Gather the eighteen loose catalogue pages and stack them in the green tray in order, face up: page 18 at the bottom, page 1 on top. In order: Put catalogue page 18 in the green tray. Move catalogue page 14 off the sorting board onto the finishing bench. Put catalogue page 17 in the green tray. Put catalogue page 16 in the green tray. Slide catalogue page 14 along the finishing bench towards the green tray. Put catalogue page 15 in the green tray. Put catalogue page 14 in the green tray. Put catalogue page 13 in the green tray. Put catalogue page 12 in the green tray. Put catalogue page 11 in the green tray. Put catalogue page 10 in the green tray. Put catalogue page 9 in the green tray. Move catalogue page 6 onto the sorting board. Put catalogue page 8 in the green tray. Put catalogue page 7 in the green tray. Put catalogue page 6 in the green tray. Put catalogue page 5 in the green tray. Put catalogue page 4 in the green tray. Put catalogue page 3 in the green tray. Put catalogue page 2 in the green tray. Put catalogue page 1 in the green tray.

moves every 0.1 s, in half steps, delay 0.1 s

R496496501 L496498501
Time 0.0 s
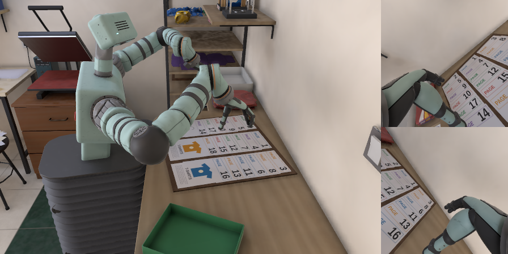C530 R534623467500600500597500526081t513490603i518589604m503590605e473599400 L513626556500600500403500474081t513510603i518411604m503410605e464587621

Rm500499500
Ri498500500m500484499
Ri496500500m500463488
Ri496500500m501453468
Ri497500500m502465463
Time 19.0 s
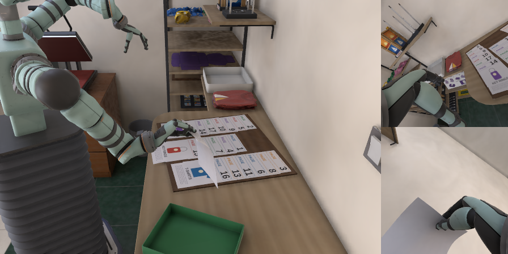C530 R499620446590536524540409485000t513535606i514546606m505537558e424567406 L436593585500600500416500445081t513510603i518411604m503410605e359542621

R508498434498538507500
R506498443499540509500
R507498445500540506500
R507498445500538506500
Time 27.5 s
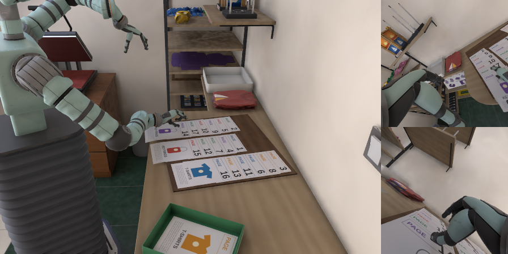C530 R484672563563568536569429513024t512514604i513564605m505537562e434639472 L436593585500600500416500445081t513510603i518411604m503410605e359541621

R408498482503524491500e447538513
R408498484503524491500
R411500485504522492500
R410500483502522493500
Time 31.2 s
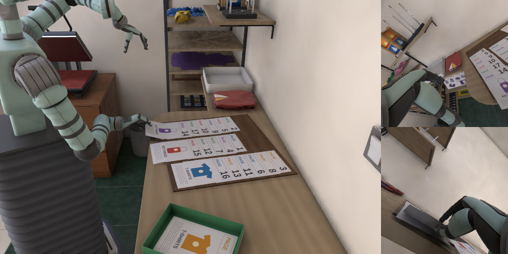C530 R448674556580559514560421487001t513529604i513549605m505537562e404655479 L436593585500600500416500445081t513510603i518411604m503410605e359541621

R504466501t500504500i501495500e513498500
R513446502501500497500t500505500i501495500e513496500
R526426502501500496500t500505500i501495499e519494500
R537410504500500494500t500506500i501494498e529490505
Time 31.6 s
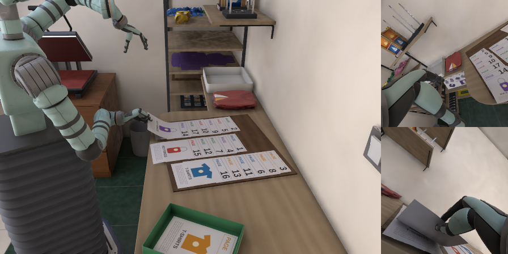C530 R450665556580558514559421486000t513533605i514545606m505537562e405654478 L436593585500600500416500445081t513510603i518411604m503410605e359542621

R549408507500500494500i500494498e537484511
R560410510502500493500t500507498i500493498m500500499e545478515
R568416507t500508497m500500498e553472514
R574424501501500496500t501508497m500500497e558468510
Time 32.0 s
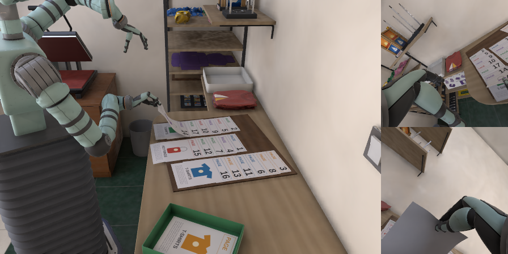C530 R463646558583554515556418486000t512532606i514543605m505537562e413651480 L436593585500600500416500445081t513510603i518411604m503410605e359541621

R580428486e561466494
R579436465m500500498e558468472
R556456422501498497500e543482427
R529476385501496497500e525490386
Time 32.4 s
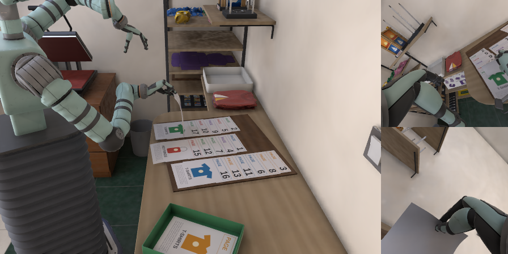C530 R480631553583553515555418486000t512532606i514543605m505537559e426644478 L436593585500600500416500445081t513510603i518411604m503410605e359541621

R512488376500494500500
R503492383500494500500
R498496399
R495502422500498500500
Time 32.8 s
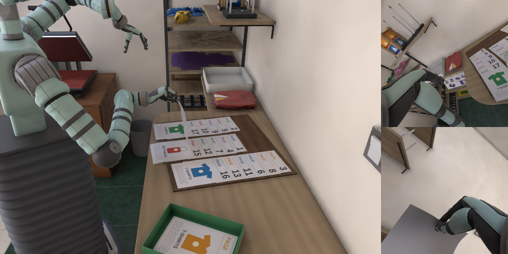C530 R483629527583553519556418489000t512532606i514543605m505537559e430641451 L436593585500600500416500445081t513510603i518411604m503410605e359541621

R494520456500498500500
R489536485
R459538490
R426532487
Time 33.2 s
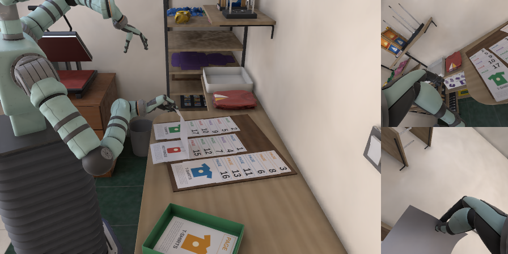C530 R481635518582553520556418489000t512532606i514543605m505537559e427638438 L436593585500600500416500445081t513510603i518411604m503410605e359542621

R414534482
R416542482e439526482
R423552485e442520485
R435562488499500504500e446518489
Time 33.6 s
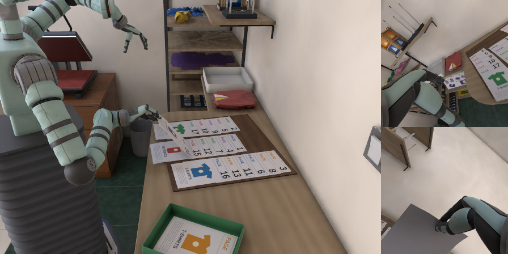C530 R463644515582553520556418489000t512532606i514543605m505537559e414644434 L436593585500600500416500445081t513510603i518411604m503410605e359541621

R450572489496500512500e460514492
R464582493494500519500e473510496
R473586496496500520500e484506501
R482584496496500518500e493502504
